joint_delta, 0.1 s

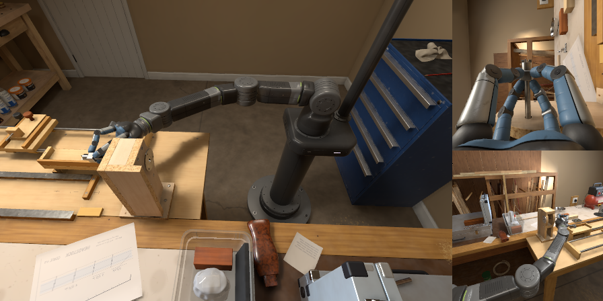R joints 100 90 96 48 0 19 138, 408 -771 1062, 84 -54 9, 46 61 -64, 18, tips 0 -19 144, 18 -1 144, 0 15 145, -16 -1 146. Camera 794 -387 1560, -65 -2 -76, -3 100 1

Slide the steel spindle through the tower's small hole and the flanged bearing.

R507502502514500496496485t500514493i486495493m490483490r519505489
